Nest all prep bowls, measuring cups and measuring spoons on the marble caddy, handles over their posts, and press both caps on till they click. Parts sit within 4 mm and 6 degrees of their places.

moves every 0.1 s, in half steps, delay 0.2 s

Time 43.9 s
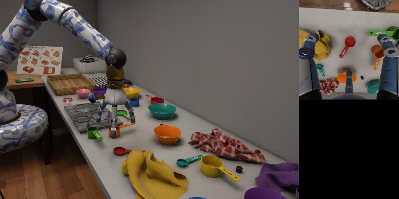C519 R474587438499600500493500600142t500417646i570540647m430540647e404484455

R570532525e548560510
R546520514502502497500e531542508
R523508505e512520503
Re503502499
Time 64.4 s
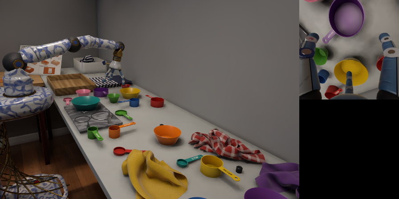C519 R438594633483598489563520575142t500417646i571541647m429541646e383528593

hold
hold
hold
hold
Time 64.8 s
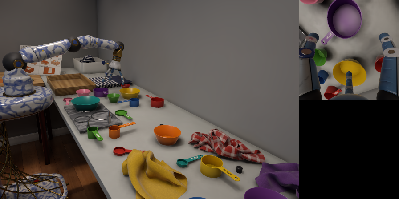C519 R438594634483598489563520575142t500417646i571541647m429541646e383528594

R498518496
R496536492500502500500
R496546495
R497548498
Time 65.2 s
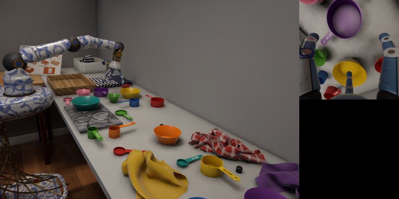C519 R438595634483598489563520575142t500417646i571541647m429541646e382528594

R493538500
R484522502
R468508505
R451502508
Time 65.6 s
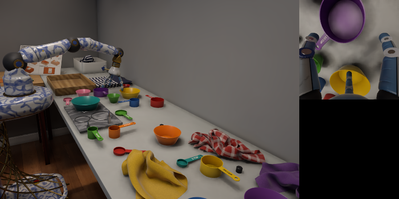C519 R436605633482598489563520575142t500417646i571541647m429541646e381529595

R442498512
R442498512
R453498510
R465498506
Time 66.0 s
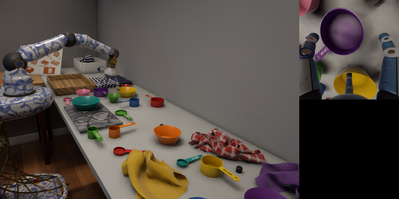C519 R427606634483598489563520575142t500417646i571541647m428542646e374520598

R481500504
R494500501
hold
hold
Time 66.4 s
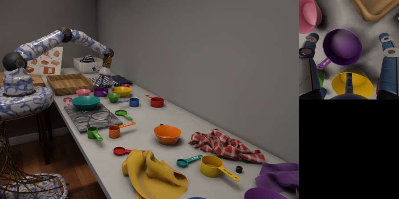C519 R419606636483598489563519575142t500417646i571541647m428542646e369514599

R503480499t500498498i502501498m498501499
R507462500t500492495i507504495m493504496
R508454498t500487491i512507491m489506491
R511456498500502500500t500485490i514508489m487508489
